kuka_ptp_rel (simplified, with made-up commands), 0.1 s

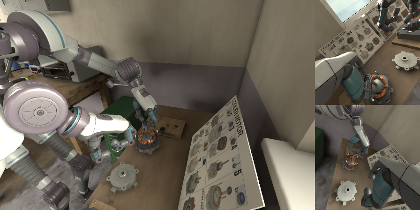R joints 76 54 -52 127 69 -69 9, 592 -107 195, 0 0 -100, 58 82 1, 21, tips 24 29 134, 25 87 136, 8 54 93. L joints 60 46 -42 130 42 -84 36, 599 119 137, -3 0 -100, -92 40 3, 12, tips 24 -35 133, 26 -79 136, 9 -55 80. Torso joints 458. Base. Camera 811 -359 535, -27 82 -51, 96 28 -4

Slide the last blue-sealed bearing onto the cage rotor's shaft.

R: GRIP(21.2)
L: PTP_REL {A1 -0.17, A2 -0.01, A3 -0.08, A4 -0.16, A5 -0.18, A6 0.25, A7 -0.09}
L: GRIP(0.0)
